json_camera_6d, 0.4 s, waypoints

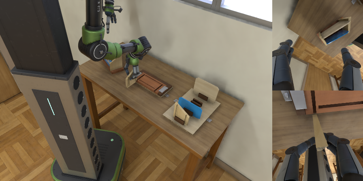R -34 -85 1369, -9 87 48, 74 38 -56, 6, tips 0 -11 143, 12 12 145, -12 12 145. L -171 -440 1504, 1 73 69, -19 68 -71, 126, tips 0 75 145, 12 -74 147, -12 -74 147. Base. Camera 968, -1 -73 -69
{"right": {"position": [-0.034, -0.085, 1.369], "rotation": [0.670, -0.308, 0.675, 0.737, 0.385, -0.556], "gripper": 0.006, "thumb": [0.000, -0.011, 0.143], "index": [0.012, 0.012, 0.145], "middle": [-0.012, 0.012, 0.145]}, "left": {"position": [-0.171, -0.440, 1.504], "rotation": [0.981, 0.125, -0.148, -0.193, 0.675, -0.712], "gripper": 0.126, "thumb": [0.000, 0.075, 0.145], "index": [0.012, -0.074, 0.147], "middle": [-0.012, -0.074, 0.147]}, "base": [0.000, 0.000, 0.000]}

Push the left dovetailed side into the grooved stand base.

{"right": {"position": [-0.021, -0.091, 1.379], "rotation": [0.661, -0.314, 0.682, 0.746, 0.378, -0.548], "gripper": 0.000, "thumb": [0.000, 0.005, 0.134], "index": [0.012, -0.003, 0.138], "middle": [-0.012, -0.003, 0.138]}, "left": {"position": [-0.171, -0.440, 1.504], "rotation": [0.981, 0.125, -0.148, -0.193, 0.676, -0.711], "gripper": 0.126, "thumb": [0.000, 0.075, 0.145], "index": [0.012, -0.074, 0.147], "middle": [-0.012, -0.074, 0.147]}, "base": [0.000, 0.000, 0.000]}
